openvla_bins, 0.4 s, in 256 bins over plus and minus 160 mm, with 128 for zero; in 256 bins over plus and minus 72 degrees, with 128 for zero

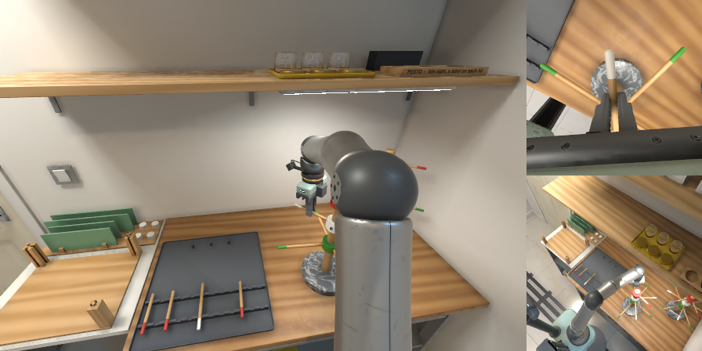R 161 121 728, 6 89 45, 66 -37 65, 9. Base. Head -9 30. Camera 724, 0 -86 -51

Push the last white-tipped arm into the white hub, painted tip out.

128 128 128 129 129 128 52 128 128 128 128 128
